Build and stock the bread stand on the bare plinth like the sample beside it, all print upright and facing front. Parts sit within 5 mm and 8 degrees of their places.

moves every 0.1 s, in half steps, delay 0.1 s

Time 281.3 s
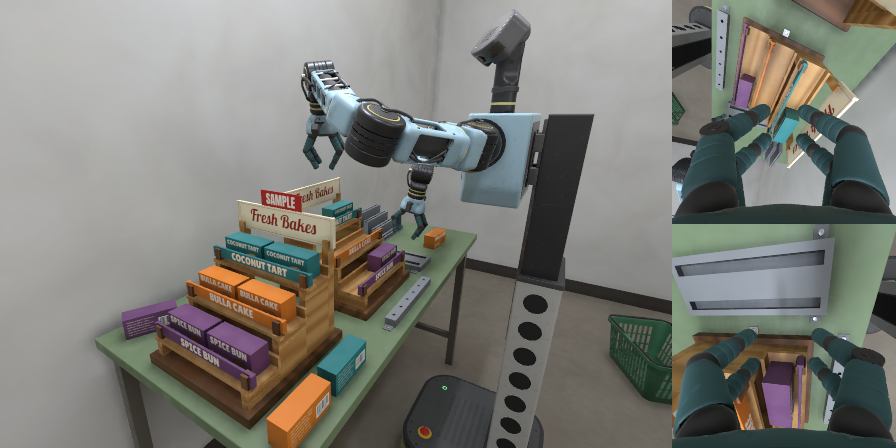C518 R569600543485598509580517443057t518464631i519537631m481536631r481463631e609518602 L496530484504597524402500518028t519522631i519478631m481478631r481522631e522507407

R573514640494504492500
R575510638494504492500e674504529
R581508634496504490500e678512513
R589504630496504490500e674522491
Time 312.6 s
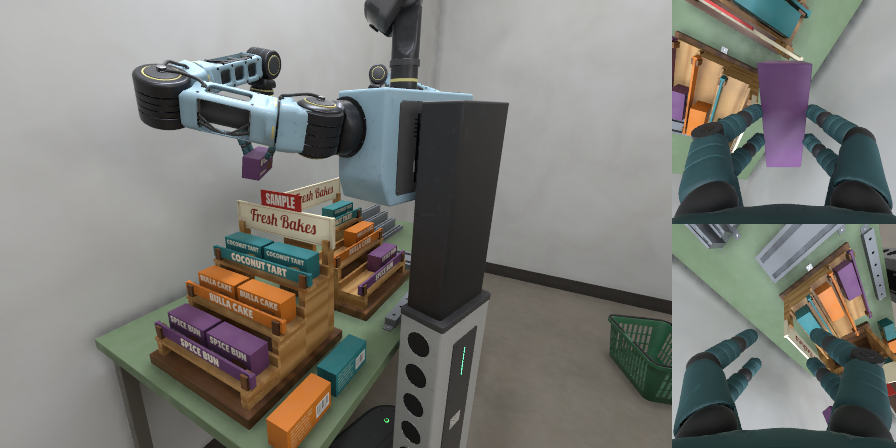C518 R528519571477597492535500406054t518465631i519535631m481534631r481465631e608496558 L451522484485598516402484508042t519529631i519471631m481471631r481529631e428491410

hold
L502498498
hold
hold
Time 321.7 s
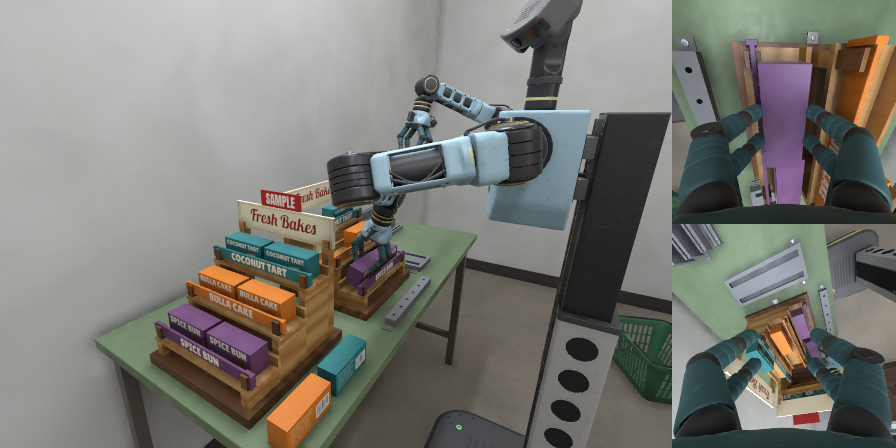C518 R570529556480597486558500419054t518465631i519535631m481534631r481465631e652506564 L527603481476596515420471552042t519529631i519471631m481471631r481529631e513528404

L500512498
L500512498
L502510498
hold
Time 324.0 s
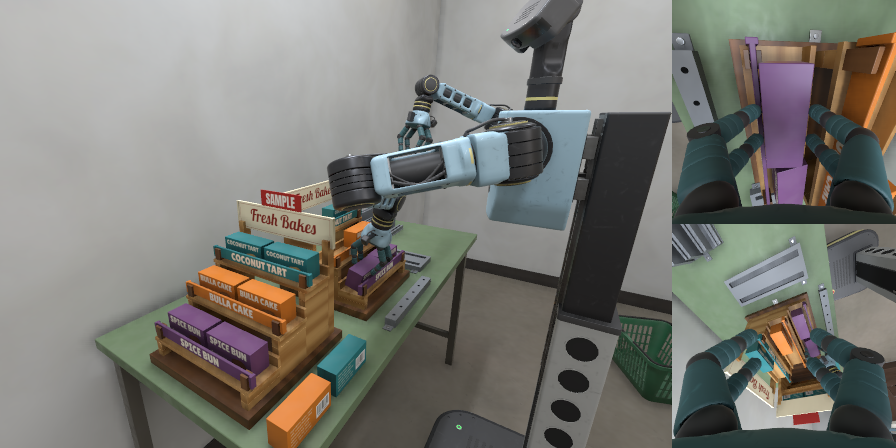C518 R570529556480597486558500419054t518465631i519535631m481534631r481465631e652506564 L527605481476596516420471552050t519534631i519468631m481468630r481534631e513529404

L510472492
L512460490t500502500i500497500m500497500r500502500
L514442488498500498500
L516422482i500497500m500497501
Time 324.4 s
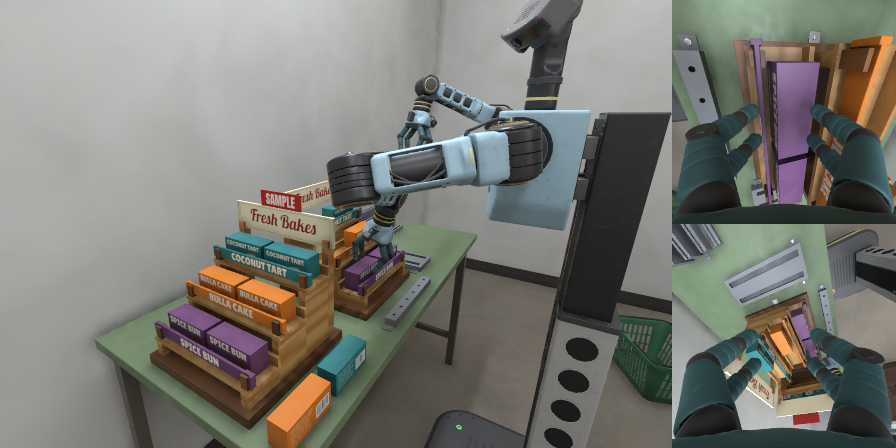C518 R570529556480597486558500419054t518465631i519535631m481534631r481465631e652506564 L528601480476596516420471552053t519535631i519466631m481466630r481535631e512528403

L516398474496500494500
L514378464494500492500
L506364450494500490500m500499500
L496362438492500490500
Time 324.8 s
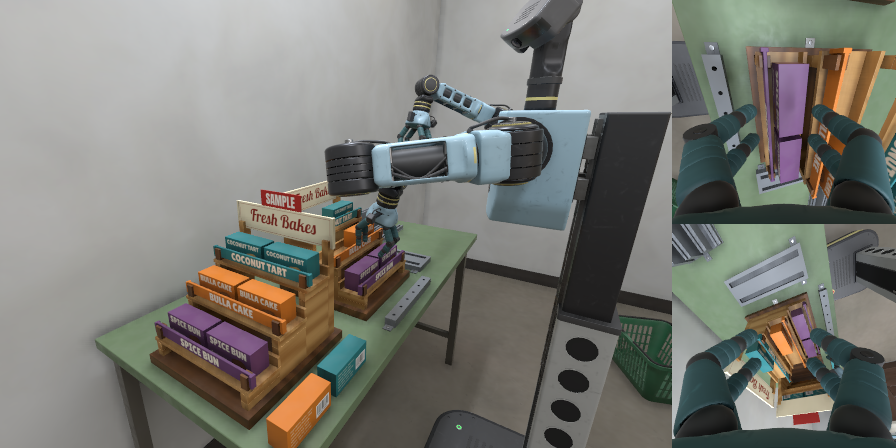C518 R570529556480597486558500419054t518465631i519535631m481534631r481465631e652506564 L531584476479597514419474553057t519537631i519464631m481463631r481536631e511519397

L482366424492500490500
L470374412492500490500
L458386402494500492500
L450398392494500492500e531468384
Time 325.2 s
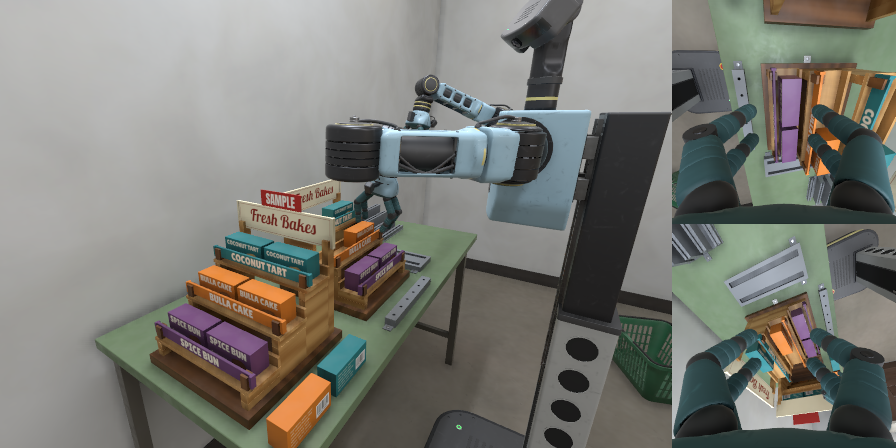C518 R570529556480597486558500419054t518465631i519535631m481534631r481465631e652506564 L527562464484598511418480553057t519537631i519464631m481463631r481536631e513511383

L449412382494500492500e543474380
L453426372494500492500
L463454364494500492500
L469482360494498492500
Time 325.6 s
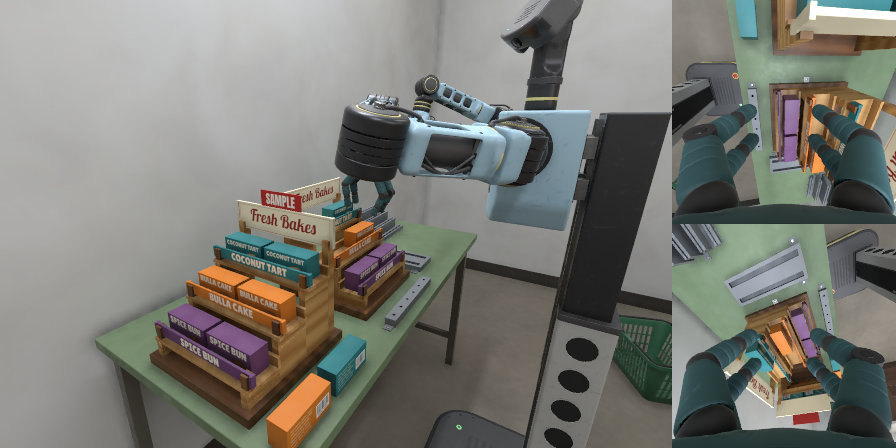C518 R570529556480597486558500419054t518465631i519535631m481534631r481465631e652506564 L520550447487599509417485554057t519537631i519464631m481463631r481536631e518508367

L471516358494498494500
L469544360494500494500
L467574372494500494500
L468598390494500494500
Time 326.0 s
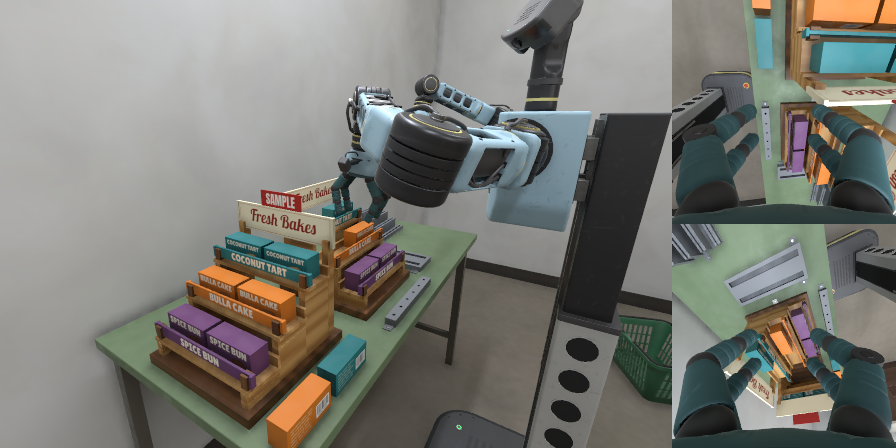C518 R570529556480597486558500419054t518465631i519535631m481534631r481465631e652506564 L514551423492599507416489554057t519537631i519464631m481463631r481536631e536513344

L472620410492500494500
L476636430492500494500
L482646448494500494500
L486650460496500496500
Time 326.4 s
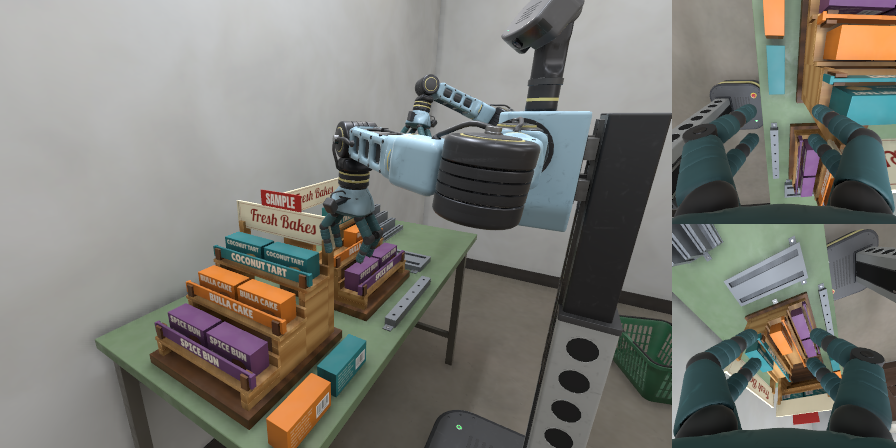C518 R570529556480597486558500419054t518465631i519535631m481534631r481465631e652506564 L510567410495600504416494554057t519537631i519464631m481463631r481536631e544515338

L492652470496498496500
L496650476
L498636484496500498500
L500616490
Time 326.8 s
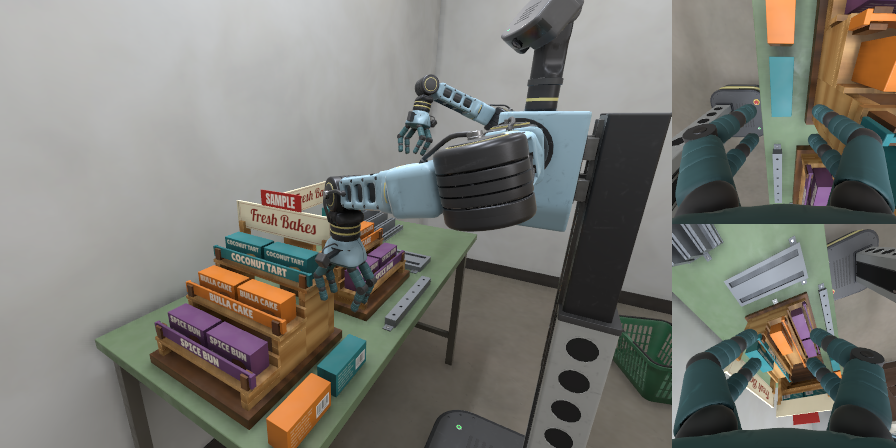C518 R570529556480597486558500419054t518465631i519535631m481534631r481465631e652506564 L508592405499600502416498554057t519537631i519464631m481463631r481536631e543516339

L502588494
L502564496498500500500
L504538498
L502520498
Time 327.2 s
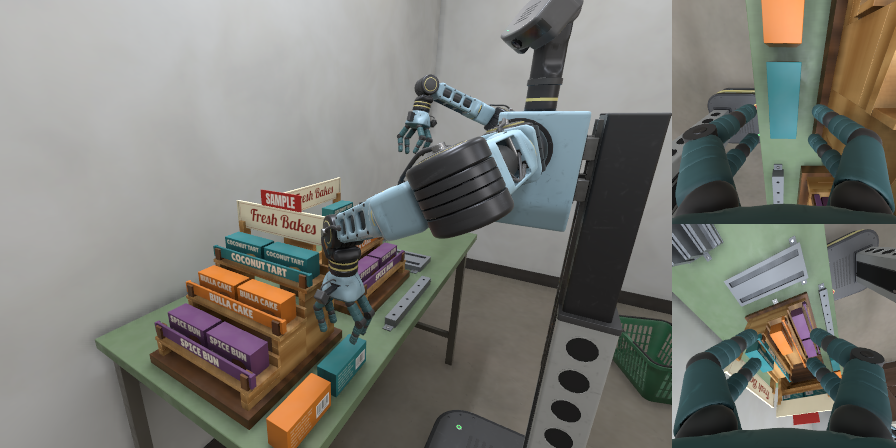C518 R570529556480597486558500419054t518465631i519535631m481534631r481465631e652506564 L507608404500600500416500554057t519537631i519464631m481463631r481536631e539519342

hold
hold
hold
hold
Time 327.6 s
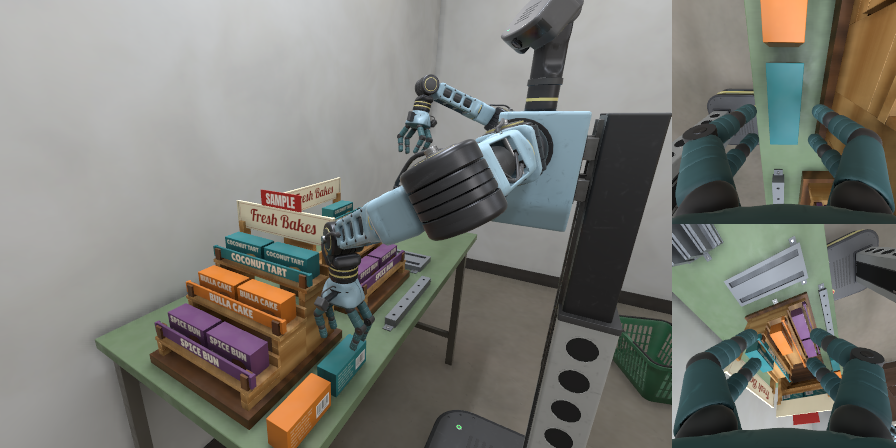C518 R570529556480597486558500419054t518465631i519535631m481534631r481465631e652506564 L507611403500600500416500554057t519537631i519464631m481463631r481536631e538519343

hold
hold
L502500500
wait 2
L504514502
L504530502502500500500
L502548502
L502560502t500499500i500501500m500501500r500499500e472514524
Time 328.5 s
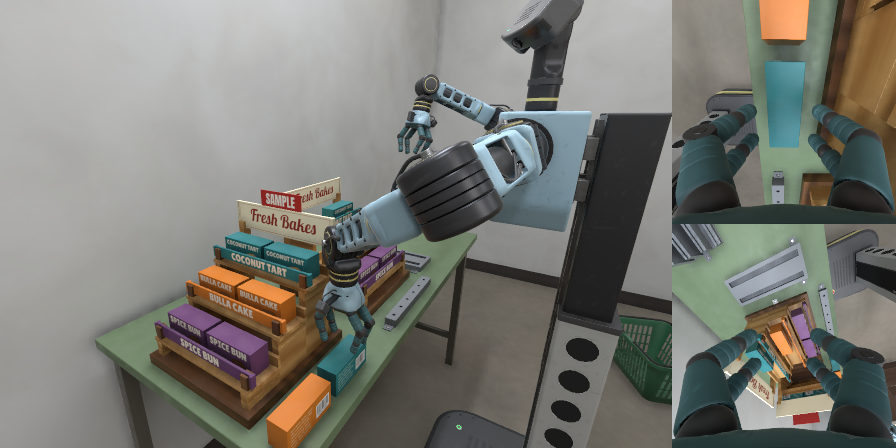C518 R570529556480597486558500419054t518465631i519535631m481534631r481465631e652506564 L508614404500600500416500554057t519537631i519464631m481463631r481536631e537520344

L502558502t500496500i500507500m500507500r500493500
L502546500t500499500i500501500m500501500r500499500
L502528498t500496500i500507500m500507500r500493500
L502514498t499500500i500498500m500499500r500501500
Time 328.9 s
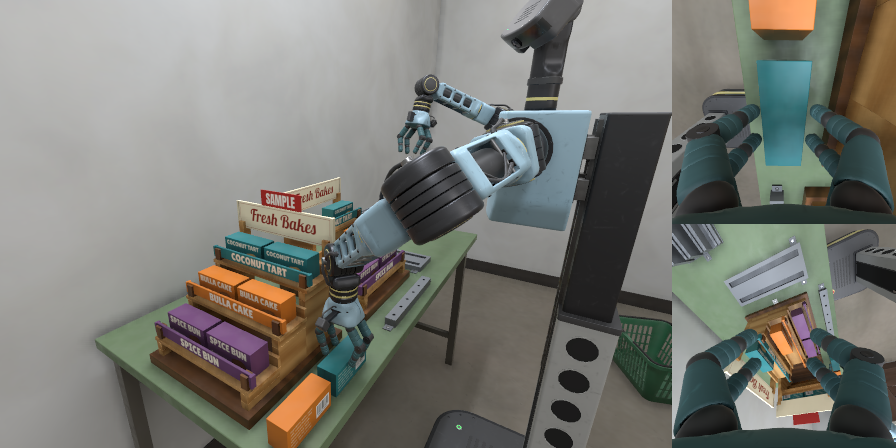C518 R570529556480597486558500419054t518465631i519535631m481534631r481465631e652506564 L508623404500600500416500554052t519535631i519467631m481466631r481533631e533522347

hold
Lt500495500i500505500m500505500r500495500
Li500505500m500505500r500495500
hold
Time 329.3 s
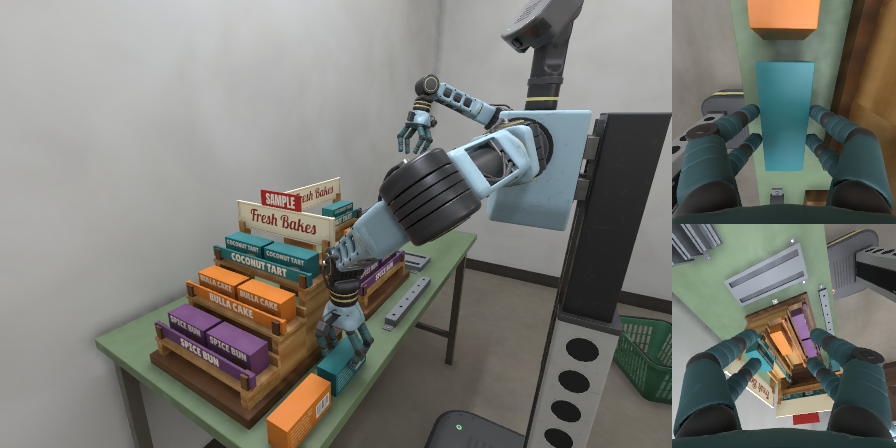C518 R570529556480597486558500419054t518465631i519535631m481534631r481465631e652506564 L508624404500600500416500554046t518531631i519469631m481469631r481531631e533522348

Lt500499500i500501500m500502500r500499500
Lt500496499i500507499m500507499r500493499
Lt500492498i500513497m500513497r500487497
Lt500490497i500516496m500516496r500484496
hold
Li500515497
Lt500492499
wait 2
L502482500
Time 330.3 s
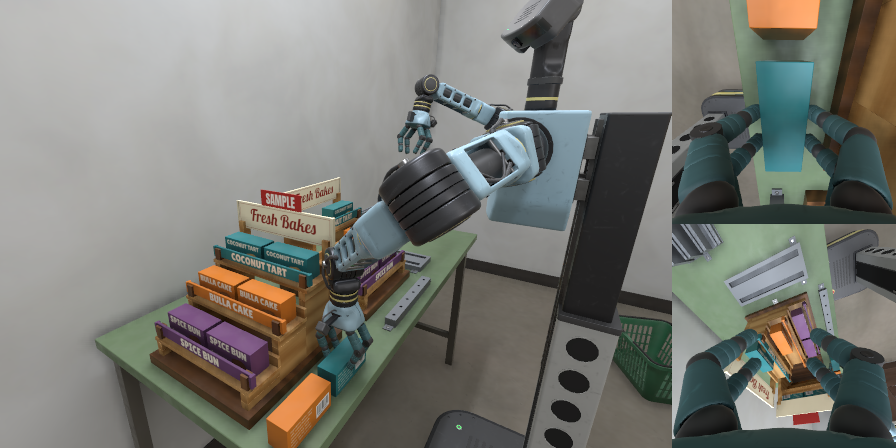C518 R570529556480597486558500419054t518465631i519535631m481534631r481465631e652506564 L508624404500600501416500554042t519529631i519471631m481471631r481529631e533522348

L502462500
L502432500
L502406500500498500500
L504380504500496500500
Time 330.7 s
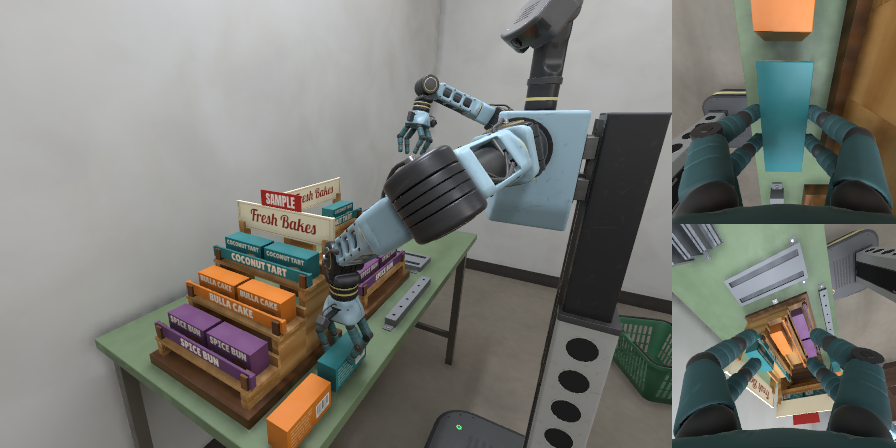C518 R570529556480597486558500419054t518465631i519535631m481534631r481465631e652506564 L508617404500600501416499554042t519529631i519471631m481471631r481529631e536520345

L506358508500492500500
L510346512500486500500
L516340518500480500500
L520342526500472502500
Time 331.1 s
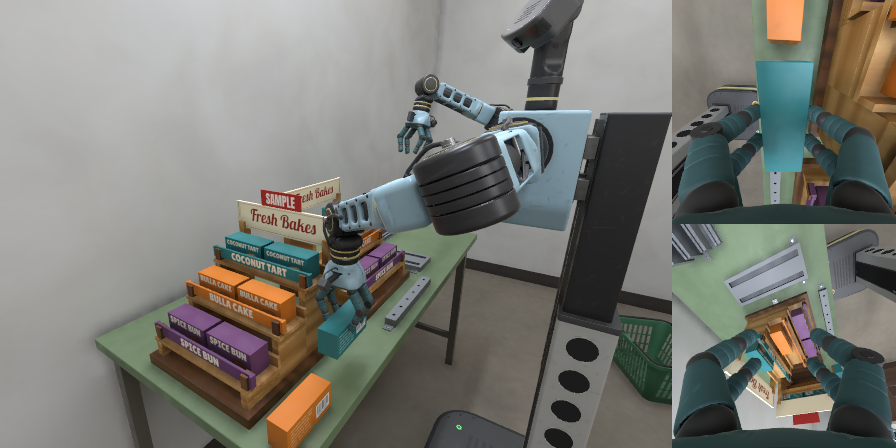C518 R570529556480597486558500419054t518465631i519535631m481534631r481465631e652506564 L508598405499600501414499550042t519529631i519471631m481471631r481529631e541517340

L524344536502462502500
L528354548502450502500
L530364558504442502500
L532382568506432502500
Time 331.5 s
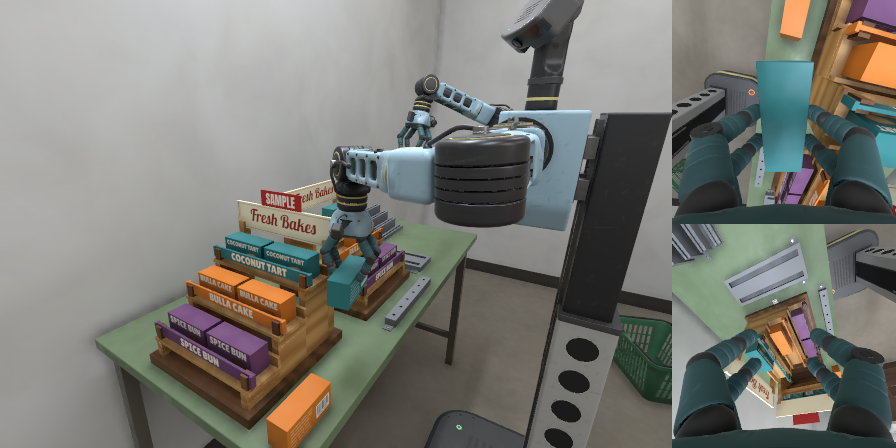C518 R570529556480597486558500419054t518465631i519535631m481534631r481465631e652506564 L511573411497600502405497532042t519529631i519471631m481471631r481529631e543515339

L530398576506426502500
Re498502500 L526418584508420502500e428478564
L520434590508418502500e426472574
L512448594510418502500
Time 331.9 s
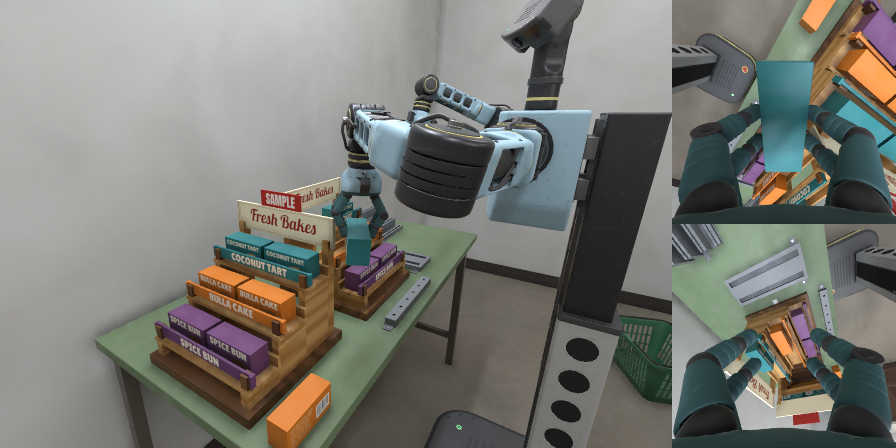C518 R570529556480597486558500419054t518465631i519535631m481534631r481465631e652506564 L516555422495600503400495493042t519529631i519471631m481471631r481529631e533513347

L504460596510418502500
L498470598512416502500
L492474598512416502500
L484476598514416502500
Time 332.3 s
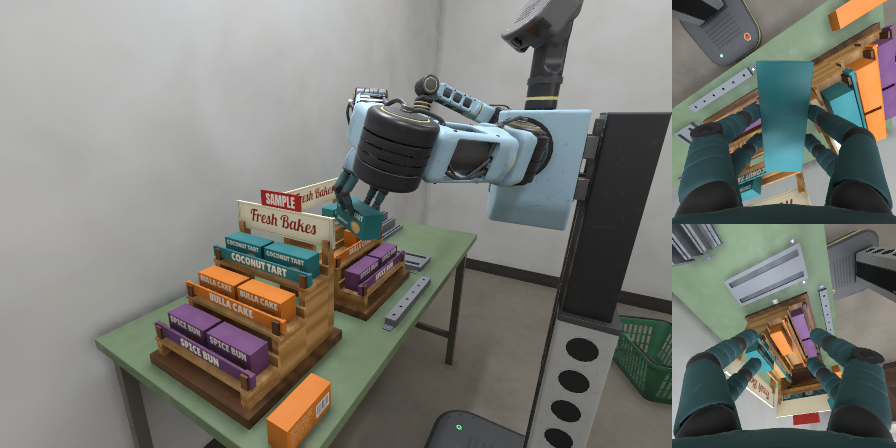C518 R570529556480597486558500419054t518465631i519535631m481534631r481465631e652506564 L516548440491599505417495444042t519529631i519471631m481471631r481529631e520507364

L480478598514416502500e462478590
L474476598516416500500e470476590
L470474598516418500500e476476588
L466470596518418500500e482478588
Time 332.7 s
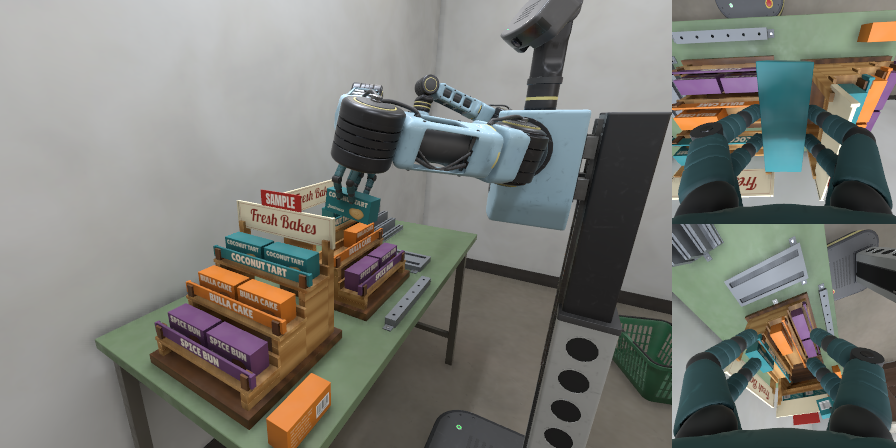C518 R570529556480597486558500419054t518465631i519535631m481534631r481465631e652506564 L513545454488599507447499415042t519529631i519471631m481471631r481529631e515505376

L462468594518418500500e488476588
L460466592518418500500
L458464592520418500500
L458466592520418500500
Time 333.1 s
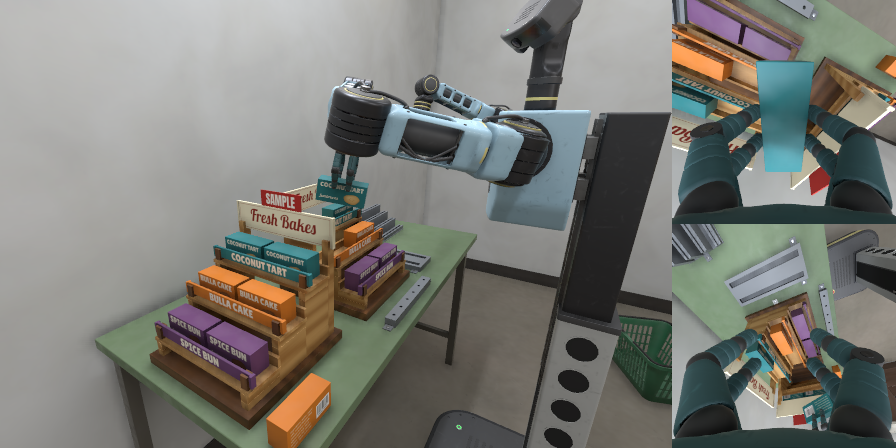C518 R570529556480597486558500419054t518465631i519535631m481534631r481465631e652506564 L507540470485598509490508401042t519529631i519471631m481471631r481529631e513501390

L456470590520418500500
L454480590522418498500
L452494590522420498500
L452520586522422498500e514504580
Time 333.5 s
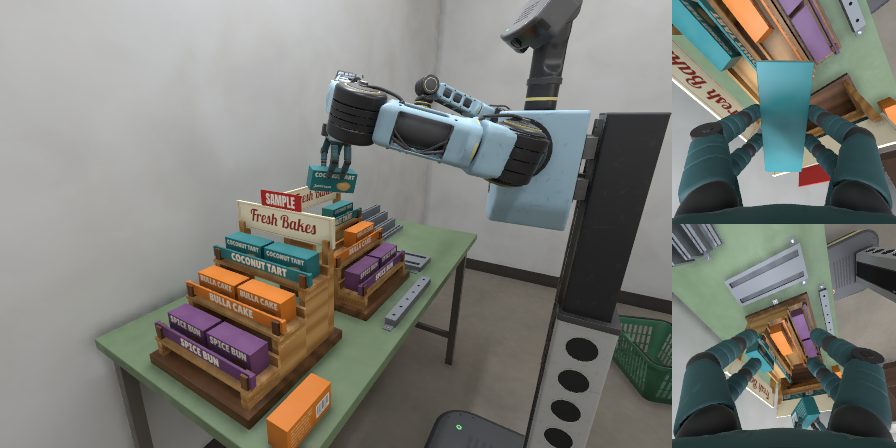C518 R570529556480597486558500419054t518465631i519535631m481534631r481465631e652506564 L500535486481598511535517408042t519529631i519471631m481471631r481529631e514498405

L454546580522426498500e514514572
L460584568520436498500
L466612554518448500500
L476628536512464500500
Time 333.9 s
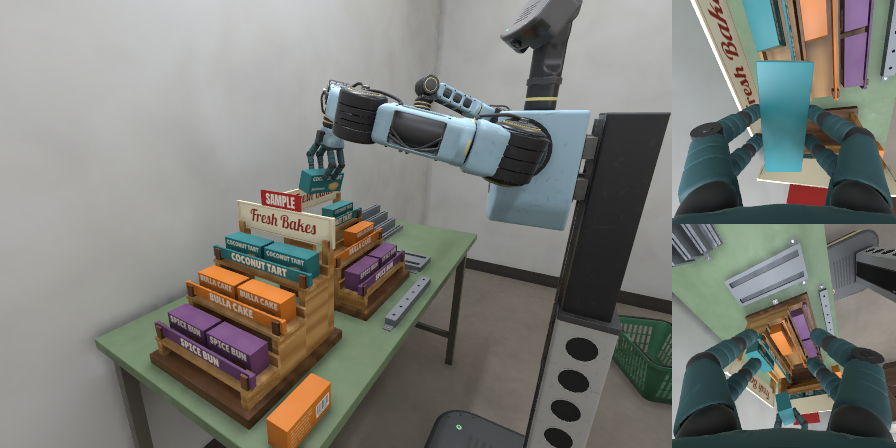C518 R570529556480597486558500419054t518465631i519535631m481534631r481465631e652506564 L493541500478597513570525433042t519529631i519471631m481471631r481529631e516500417

L484626520508476500500
L492606508
L498582500
L500550496
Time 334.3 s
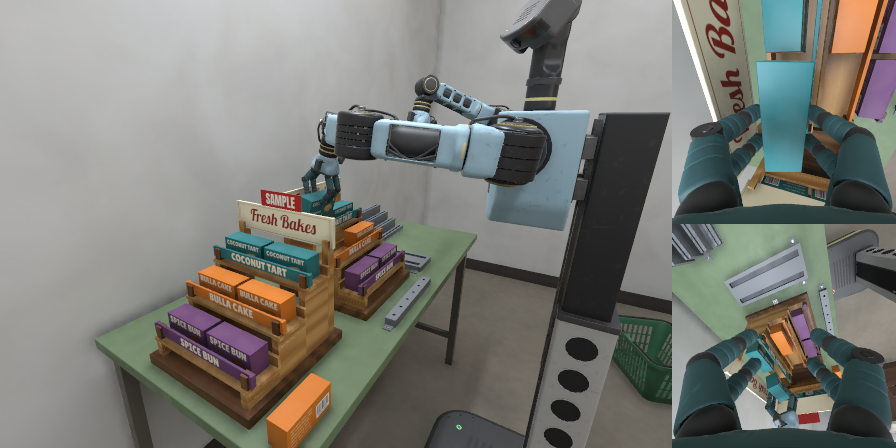C518 R570529556480597486558500419054t518465631i519535631m481534631r481465631e652506564 L489561505477596514580527447042t519529631i519471631m481471631r481529631e516509422

L500524496502500502500
L500508496
hold
hold
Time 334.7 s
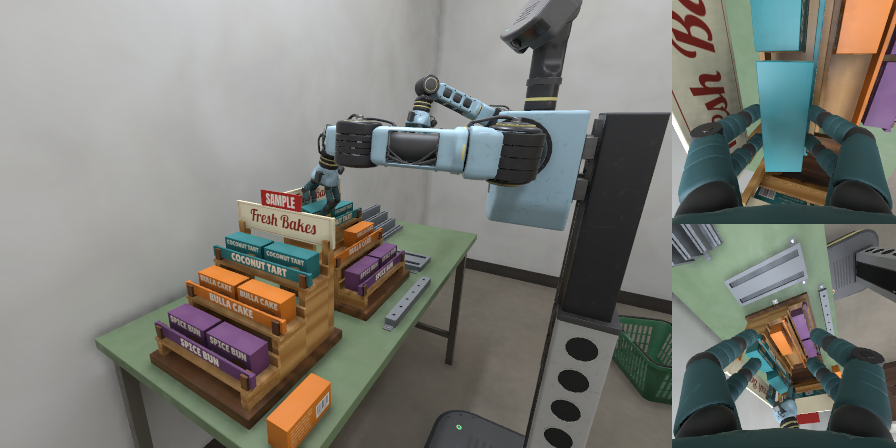C518 R570529556480597486558500419054t518465631i519535631m481534631r481465631e652506564 L489567505476596515580528448042t519529631i519471631m481471631r481529631e515512421

hold
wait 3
L500496494
hold
hold
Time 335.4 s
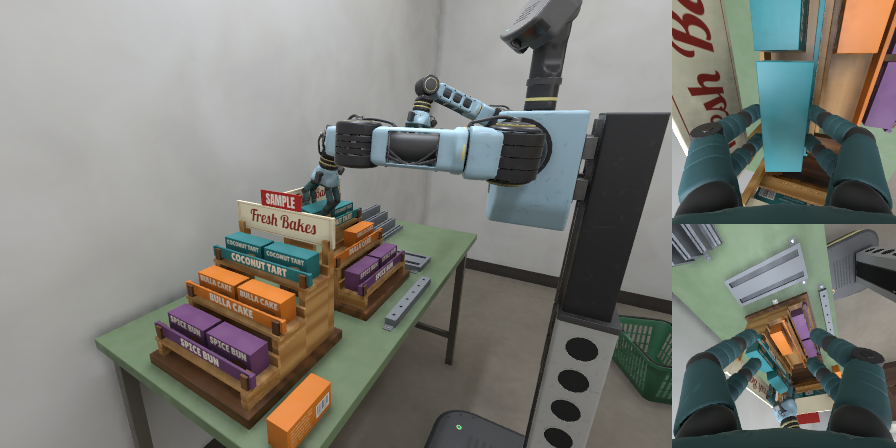C518 R570529556480597486558500419054t518465631i519535631m481534631r481465631e652506564 L489567505476596515580528448042t519529631i519471631m481471631r481529631e515512421

hold
L502498496
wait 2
L502500496e502494502
Re498496500 L502504496
L502508496
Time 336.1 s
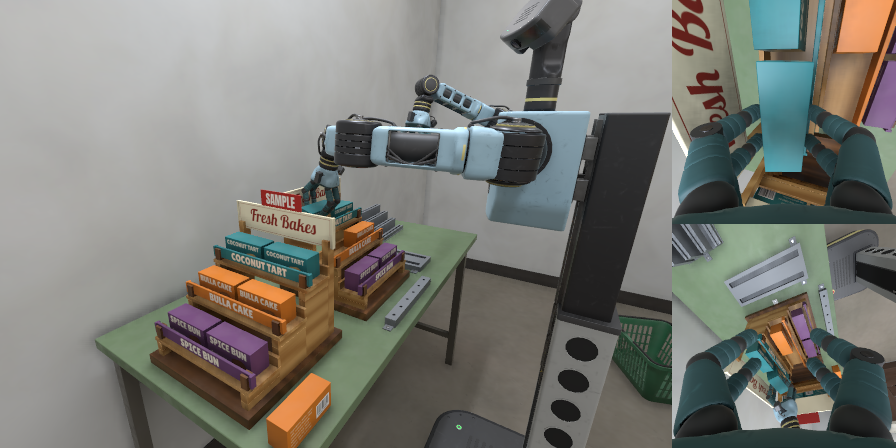C518 R570529556480597486558500419054t518465631i519535631m481534631r481465631e652506564 L489568505476596515580528448042t519529631i519471631m481471631r481529631e515512421

L500508498502498498500
L502512496
L500510496
L500512496
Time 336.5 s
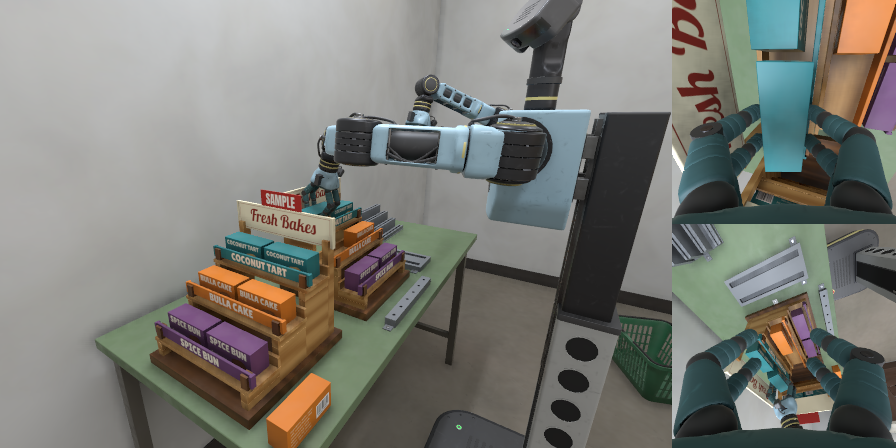C518 R570529556480597486558500419054t518465631i519535631m481534631r481465631e652506564 L489569505476596515581528449042t519529631i519471631m481471631r481529631e515511421

L502512496
L502512496
L502512498
L502512498
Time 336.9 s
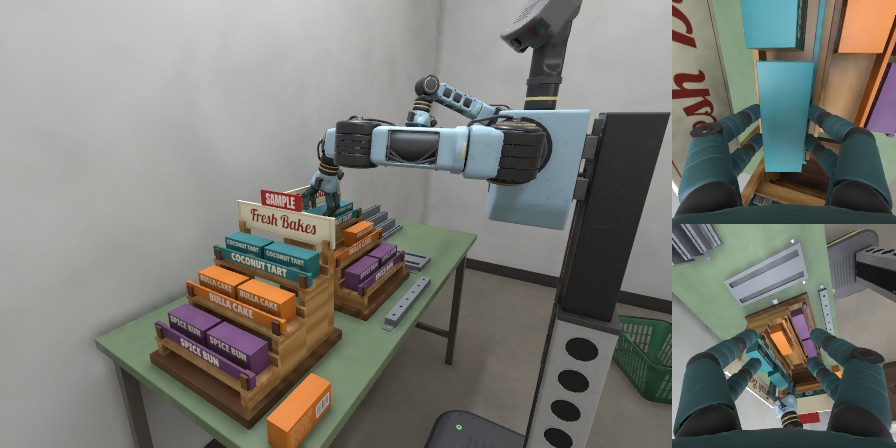C518 R570529556480597486558500419054t518465631i519535631m481534631r481465631e652506564 L489572505476596515581528449042t519529631i519471631m481471631r481529631e515513421

L502512496
L502508496
L502504496
hold
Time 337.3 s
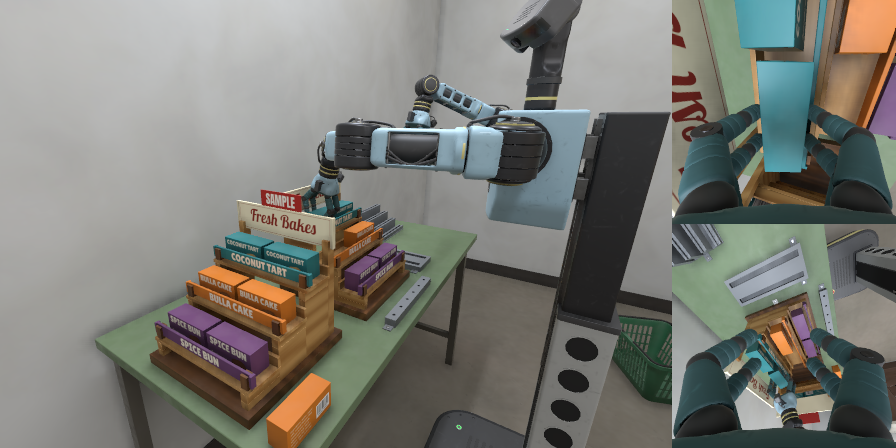C518 R570529556480597486558500419054t518465631i519535631m481534631r481465631e652506564 L489574505476596515581528449042t519529631i519471631m481471631r481529631e515514421

hold
L502502496t500496499i500508498m500507499r500493499
Lt500501500i500501500m500501500r500501500
Lt500502500i500498500m500498500r500502500
Lt500504500i500497500m500497500r500504500
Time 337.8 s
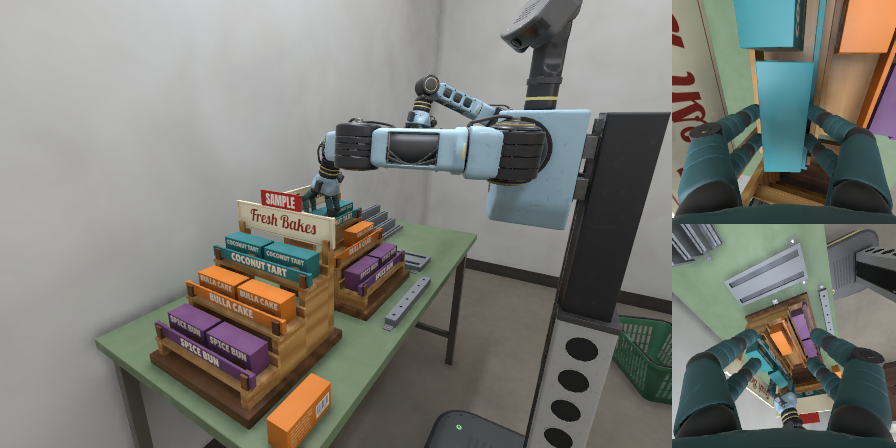C518 R571529556480597486558500419054t518465631i519535631m481534631r481465631e652506564 L489574505476596515581528449044t518530631i519470631m481469631r481529631e515514421

hold
hold
L502492496t500502500i500498500m500498500r500502500
L504482494i500498500r500502500
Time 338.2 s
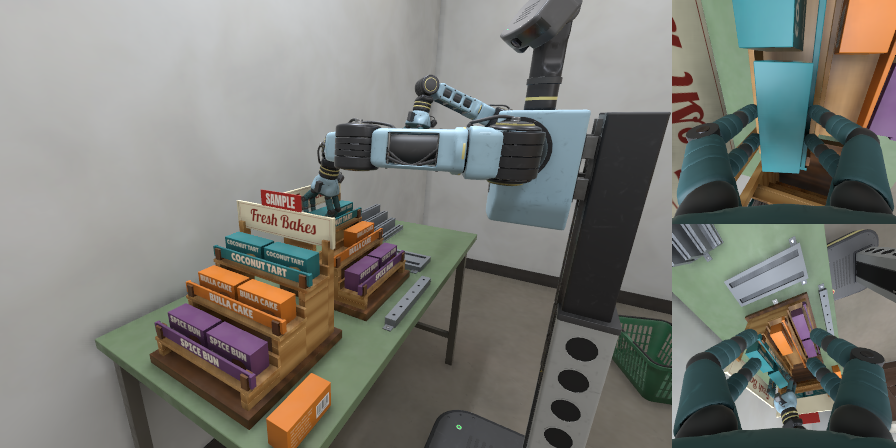C518 R570529556480597486558500419054t518465631i519535631m481534631r481465631e652506564 L489574505476596515581528449050t518533631i519467631m481466631r481532631e515514421

L508468492
L510460490
L514446486t500503500i500498500m500498500r500503500
L516428478
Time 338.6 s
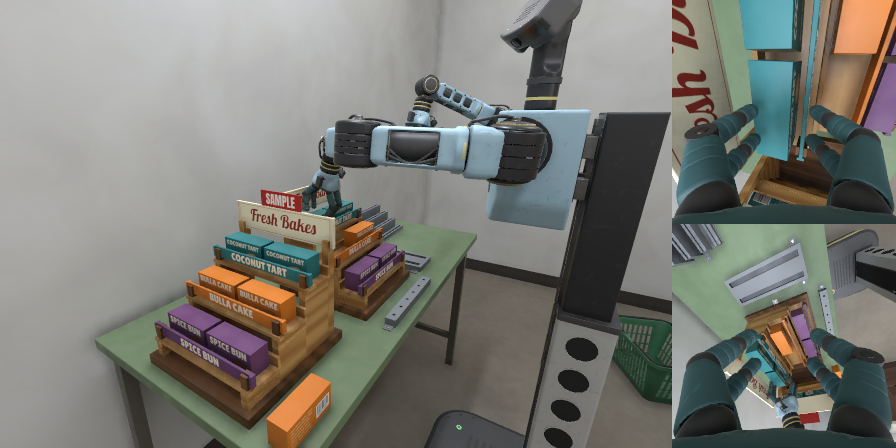C518 R570529556480597486558500419054t518465631i519535631m481534631r481465631e652506564 L490569504476596515581528449053t518534631i519465631m481465631r481534630e515512420

L518410460i500498500
L516396434
L510394406
L503400382
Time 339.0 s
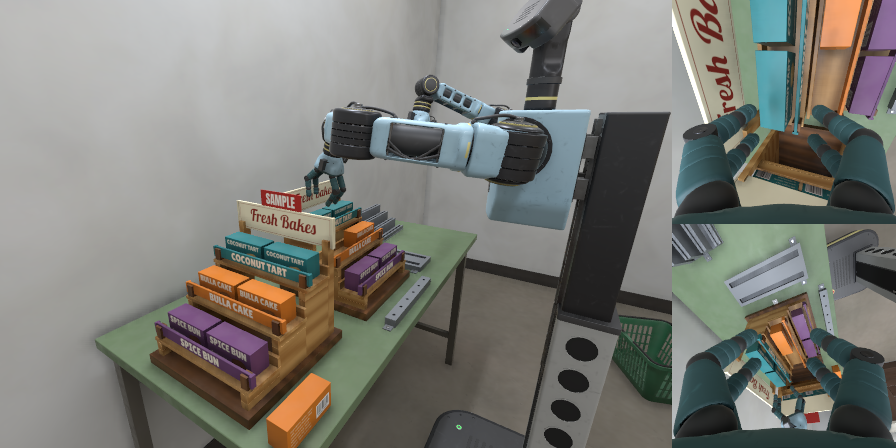C518 R571529556480597486558500419054t518465631i519535631m481534631r481465631e652506564 L493553496476596516581529449057t518537631i519464631m481463631r481536630e513505410

L497414366e495470382
L493430354e503478374
L491444348
L491456344
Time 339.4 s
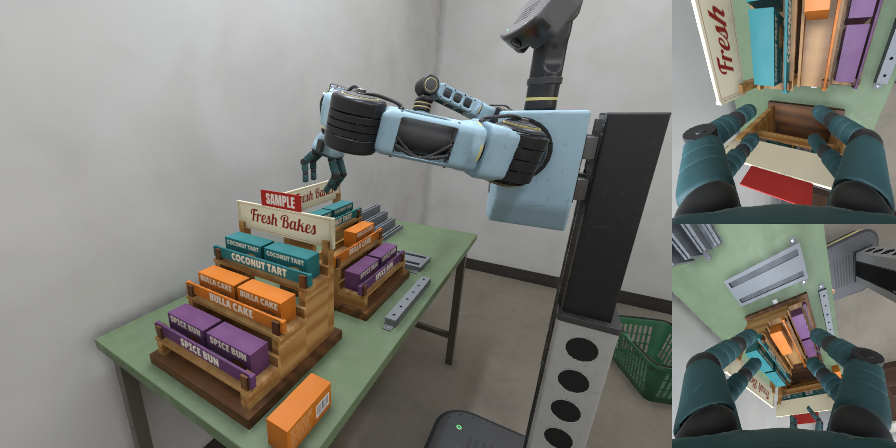C518 R570529556480597486558500419054t518465631i519535631m481534631r481465631e652506564 L492541477476596516581529449057t518537631i519464631m481463631r481536630e512502395

L493470340
L495482338496500498500
L503500338496500496500
L511516340
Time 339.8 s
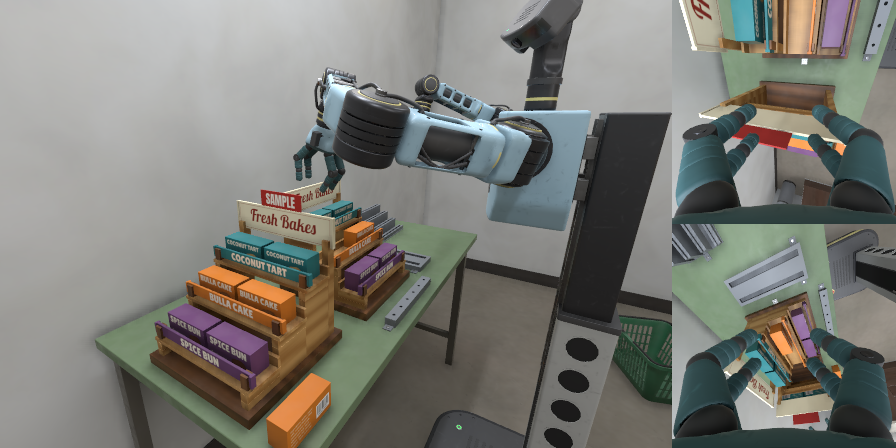C518 R570529556480597486558500419054t518465631i519535631m481534631r481465631e652506564 L491537451476596516581529449057t518537631i519464631m481463631r481536630e517503372

L519536344496500494500
L525554350494500494500
L523566354492500490500
L517572358492500488500
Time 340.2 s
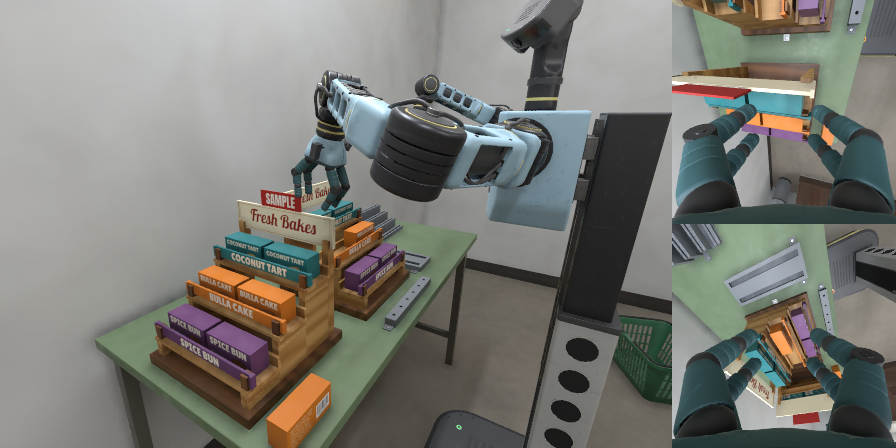C518 R570529556480597486558500419054t518465631i519535631m481534631r481465631e652506564 L494543426478597515581526448057t518537631i519464631m481463631r481536630e529510351

L507572358490500486500
L497568356488498484500
Re498498500 L487570356488498482500e574522458
L479576360488500482500
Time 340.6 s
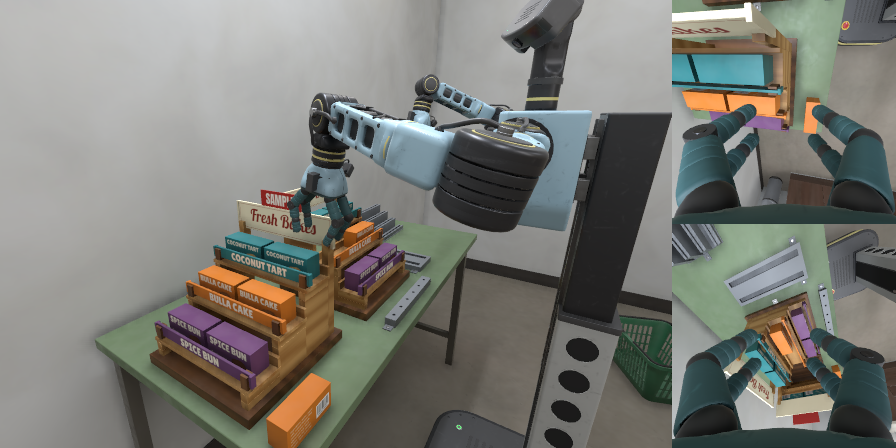C518 R570529556480597486558500419054t518465631i519535631m481534631r481465631e652506564 L494555401487599509583516447057t518537631i519464631m481463631r481536630e548515336

L475588370488500484500
L473604384488500486500
L476620402490500488500
L480634420492500490500
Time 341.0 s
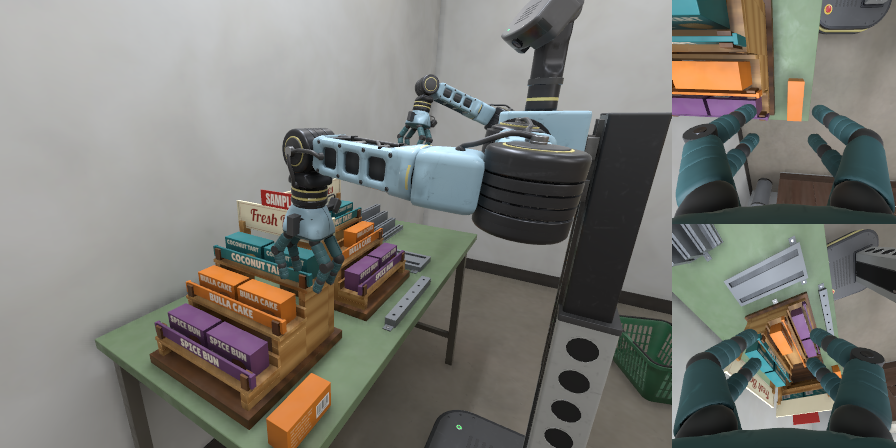C518 R570529556480597486558500419054t518465631i519535631m481534631r481465631e652506564 L490569383495600504584507446057t518537631i519464631m481463631r481536630e553517334

L486642438492500494500
L490648454494500496500
L494642468
L498628480
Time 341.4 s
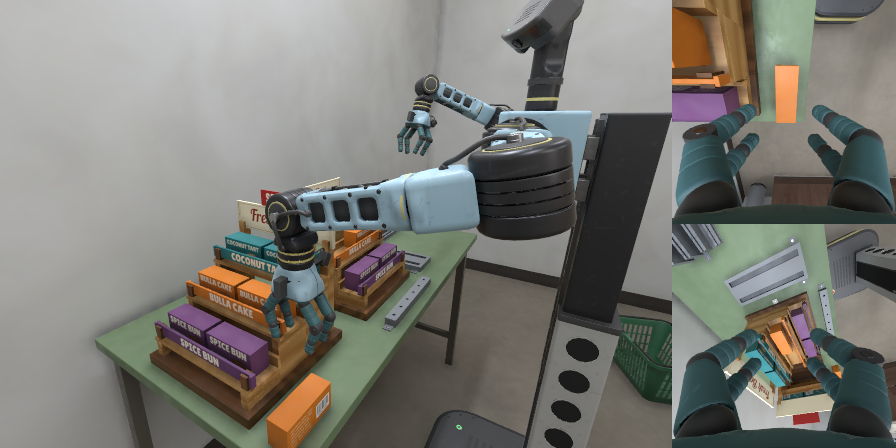C518 R570529556480597486558500419054t518465631i519535631m481534631r481465631e652506564 L488595373500600501584500446057t518537631i519463631m481463631r481536630e550516335

L500602488
L502574494
L502548496
L502526500
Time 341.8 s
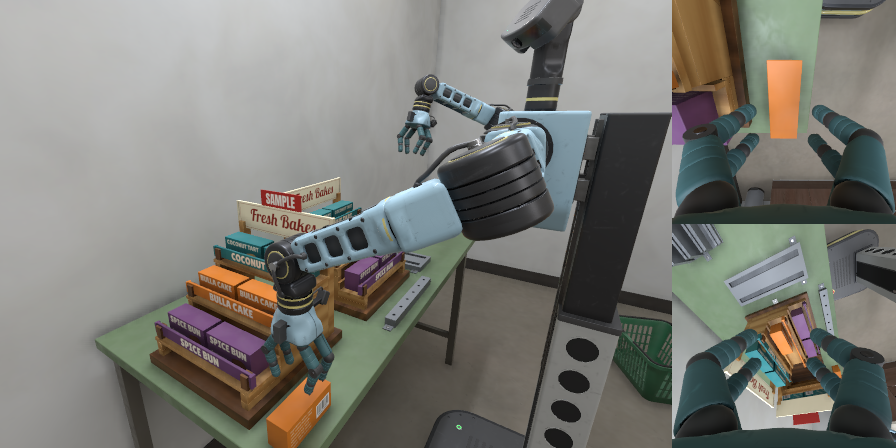C518 R570529556480597486558500419054t518465631i519535631m481534631r481465631e652506564 L487608371500600500584500446057t518537631i519463631m481463631r481536630e546517337

L502512500500500500500
hold
hold
hold
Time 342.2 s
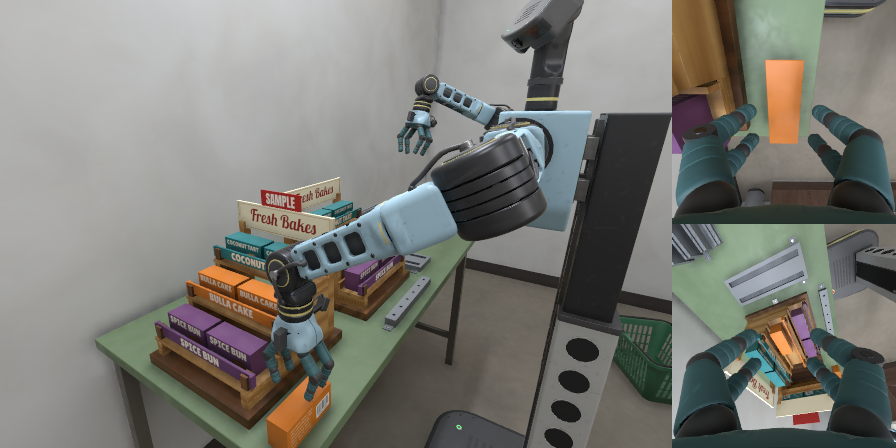C518 R570529556480597486558500419054t518465631i519535631m481534631r481465631e652506564 L487611371500600500584500446057t518537631i519463631m481463631r481536630e545517338

hold
hold
L502498502
hold
hold
L502498502
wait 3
L504512500
L506528500
L506548500
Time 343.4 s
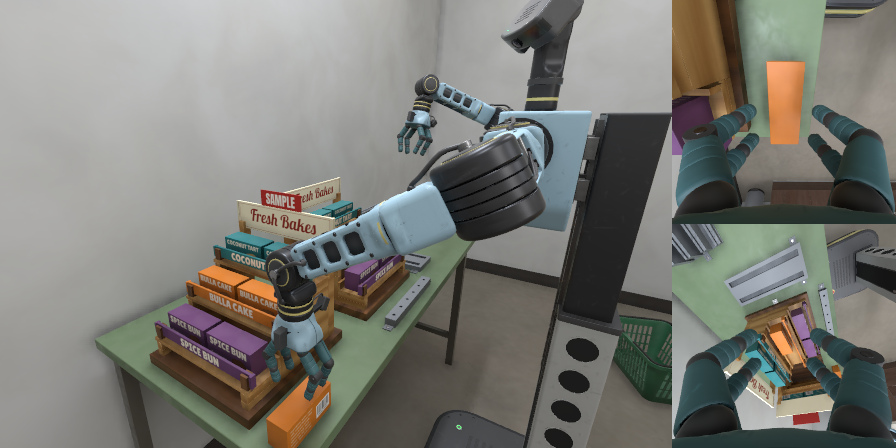C518 R570529556480597486558500419054t518465631i519535631m481534631r481465631e652506564 L487611372500600500584500446057t518537631i519463631m481463631r481536630e545517338

L504560498t500499500i500501500m500501500r500499500
L504558498t500496500i500507500m500507500r500493500
L502546498t500499500i500501500m500501500r500499500
L504528500t500496500i500506500m500506500r500494500
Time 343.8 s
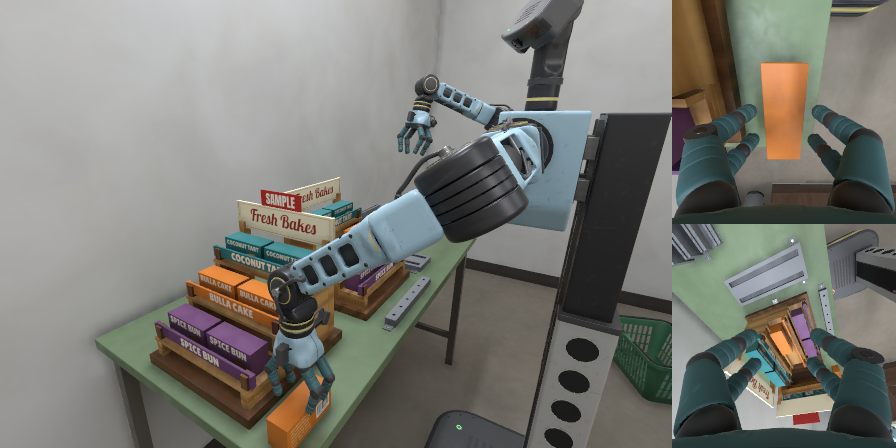C518 R570529556480597486558500419054t518465631i519535631m481534631r481465631e652506564 L488621372500600500584500446053t518535631i519466631m481466631r481534631e540519341

L502514500t500500501i500499500m500499500r500502500
hold
Lt500495500i500505500m500505500r500495500
Li500505500m500505500r500495501
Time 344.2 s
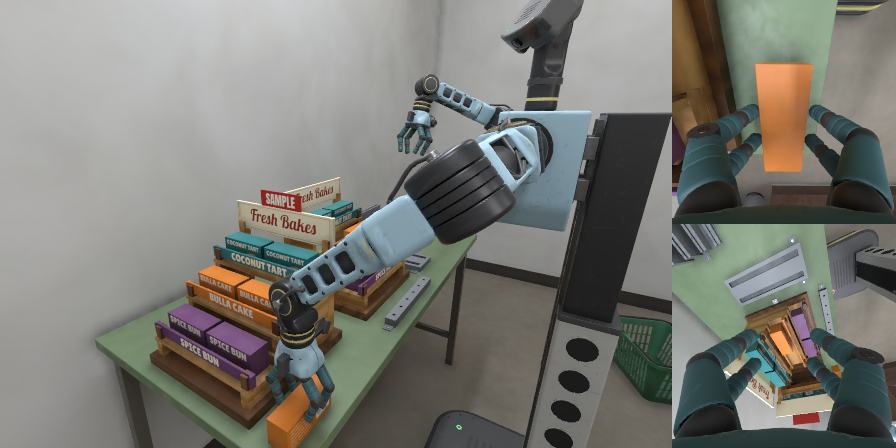C518 R570529556480597486558500419054t518465631i519535631m481534631r481465631e652506564 L488623372500600500584500446051t518534631i519467631m481467631r481533631e539519342

hold
Lt500499500i500501500m500502500r500499500
Lt500496499i500507499m500507499r500493499
Lt500492498i500513497m500513497r500487497
Lt500490498i500516496m500516496r500484496
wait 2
L502482500i500514497
